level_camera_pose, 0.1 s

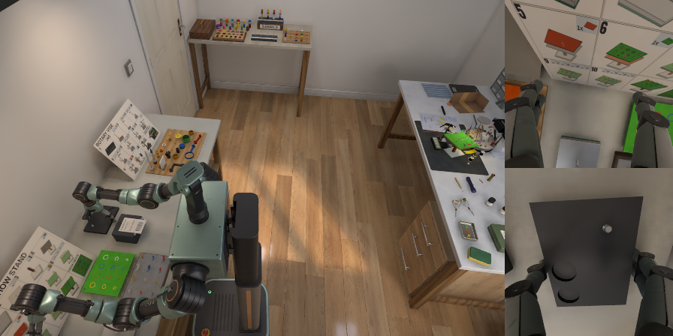R -787 1367 851, 0 100 -1, -99 0 12, 114, tips 0 -65 146, 12 65 147, -12 65 147. L -783 1236 334, -29 96 1, 1 0 100, 126, tips 0 75 145, 12 -74 147, -12 -74 147. Base. Camera 1384, 0 75 66, 100 0 0
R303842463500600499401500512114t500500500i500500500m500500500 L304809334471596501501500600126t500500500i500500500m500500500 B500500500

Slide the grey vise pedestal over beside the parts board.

R306841471500600500401500513098t500536501i500470502m500470502 L304809334471596500501500600126
